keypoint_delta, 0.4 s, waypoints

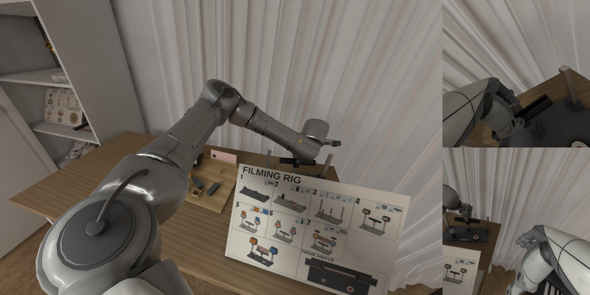R 529 266 206, -26 95 13, 56 4 83, 104, tips 9 -10 133, 25 112 135, 7 113 135, -11 113 131. L 346 463 612, 3 100 6, -14 6 -99, 12, tips 16 -36 134, 25 -64 135, 7 -64 135, -11 -47 60. Base. Head 46 33. Camera 586, 0 55 84, 100 0 0

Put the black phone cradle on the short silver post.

R500500500 L500506500501499511498501488t498481493i499510497m500509496r500501500 B500500500
